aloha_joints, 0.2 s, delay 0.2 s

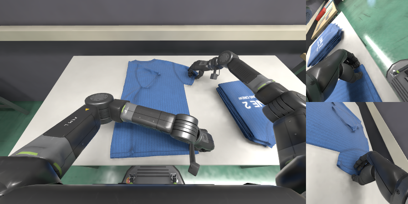R joints 70 41 -68 59 99 -49 -57, 648 -263 18, 21 -1 -98, 51 85 10, 20, tips 14 27 125, 21 63 125, 4 62 126, -13 63 121, -28 65 109. L joints 65 -2 -92 112 49 -68 23, 205 -189 15, 0 5 -100, 1 100 5, 22, tips 15 -28 124, 21 -68 125, 4 -63 125, -12 -65 121, -28 -65 109. Torso joints 256. Base. Head 0 52. Camera 102 -2 533, 56 0 -83, 0 -100 0
[1.131, -0.031, -1.602, 1.955, 0.864, -1.183, 0.397, 0.23, 0.015, -0.028, 0.124, 0.021, -0.068, 0.125, 0.004, -0.063, 0.125, -0.012, -0.065, 0.121, -0.028, -0.065, 0.109, 1.216, 0.707, -1.187, 1.037, 1.735, -0.858, -1.000, 0.21, 0.014, 0.027, 0.125, 0.021, 0.063, 0.125, 0.004, 0.062, 0.126, -0.013, 0.063, 0.121, -0.028, 0.065, 0.109, 0.256, 0.000, 0.000, 0.000, 0.002, 0.906]

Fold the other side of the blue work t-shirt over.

[1.132, -0.018, -1.605, 1.971, 0.864, -1.189, 0.400, 0.10, 0.015, -0.035, 0.124, 0.021, -0.061, 0.125, 0.004, -0.055, 0.125, -0.012, -0.058, 0.121, -0.028, -0.056, 0.109, 1.215, 0.692, -1.184, 1.022, 1.734, -0.855, -1.006, 0.03, 0.015, 0.036, 0.125, 0.021, 0.054, 0.126, 0.004, 0.052, 0.126, -0.013, 0.055, 0.121, -0.028, 0.057, 0.109, 0.256, 0.000, 0.000, 0.000, 0.002, 0.905]
